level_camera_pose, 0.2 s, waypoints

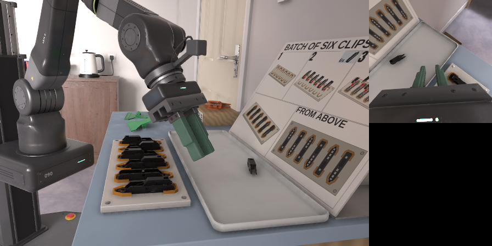R 35 151 416, 48 81 -34, -57 0 -82, 23. Camera 214, 1 24 97, 100 -4 0
R509538354548581466443500418023

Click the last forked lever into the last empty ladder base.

R514538357540580456427500432023
